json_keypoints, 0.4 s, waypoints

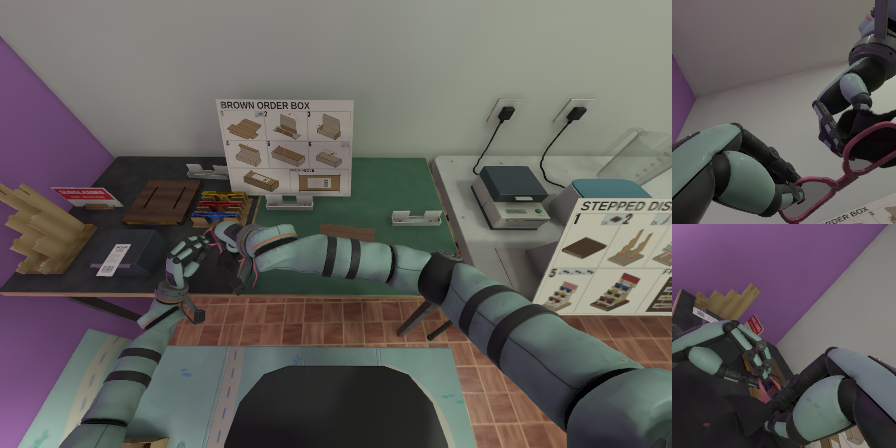R 421 246 886, 17 40 -90, 56 72 42, 0, tips 11 31 105, 18 40 105, 4 40 105. L 435 308 872, 83 -56 2, -5 -11 -99, 0, tips 13 -34 105, 18 -43 106, 4 -45 105. Base. Head 0 45. Camera 149 0 1340, 59 0 -81, 0 -100 0
{"right": {"points": [400.0, 198.5, 994.4, 415.3, 239.0, 882.0, 426.5, 253.3, 890.5], "thumb": [11.1, 30.9, 104.6], "index": [17.6, 40.4, 104.9], "middle": [4.0, 40.1, 105.0]}, "left": {"points": [335.9, 374.9, 870.1, 435.0, 306.9, 862.4, 435.9, 309.1, 882.3], "thumb": [12.9, -33.7, 104.5], "index": [17.8, -43.5, 105.6], "middle": [3.7, -45.0, 105.3]}, "base": [0.0, 0.0, 0.000], "head": [0.001, 0.786]}

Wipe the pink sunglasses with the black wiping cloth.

{"right": {"points": [393.0, 189.3, 988.6, 408.5, 229.7, 876.2, 419.6, 244.0, 884.7], "thumb": [13.9, 42.3, 100.8], "index": [16.6, 32.4, 101.9], "middle": [4.2, 36.9, 103.9]}, "left": {"points": [336.6, 374.3, 870.6, 435.6, 306.1, 862.9, 436.5, 308.3, 883.4], "thumb": [18.9, -60.9, 90.5], "index": [15.8, -24.8, 95.8], "middle": [3.8, -36.1, 100.8]}, "base": [0.0, 0.1, 0.000]}
